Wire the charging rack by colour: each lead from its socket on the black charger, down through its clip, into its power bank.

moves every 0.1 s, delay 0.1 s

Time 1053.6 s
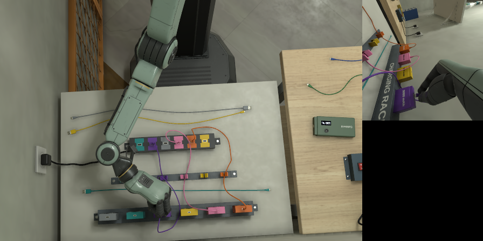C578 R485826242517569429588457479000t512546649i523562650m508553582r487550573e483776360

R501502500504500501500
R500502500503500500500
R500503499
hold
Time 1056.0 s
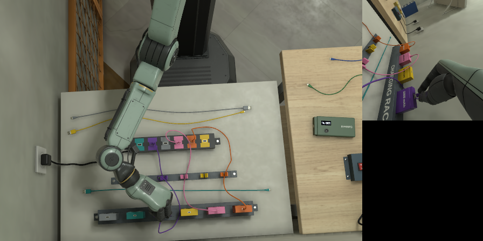C578 R486826242514580441588462470000t512548649i522564651m508553581r487550572e484775357

R500502501501497500500m500500498
R499502501501497500500t508510498
R499503500500497499500m500500499r500500499
R499503500500497499500
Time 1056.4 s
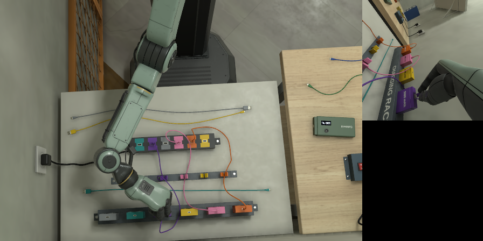C578 R486826242518579442589462475000t512549649i522564651m508553579r487551570e482773355

R499502500500497500500
R500502500501497500500
hold
hold
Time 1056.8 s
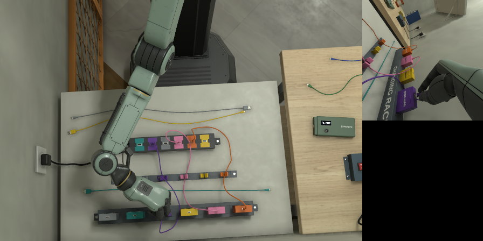C578 R485826242520580443590462478000t512549649i522565651m508553578r487551569e481772353

hold
R499503501500498500500
R499503501500497500500
R499503501500497499500
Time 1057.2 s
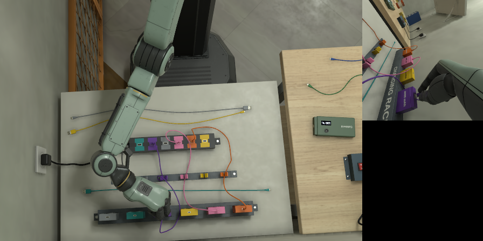C578 R485826242521580443590462480000t512549649i522565651m508553578r487551569e480771352

R498503501500497499500
R498503501501496500500
R499503500501496500500
R499502499500497500500
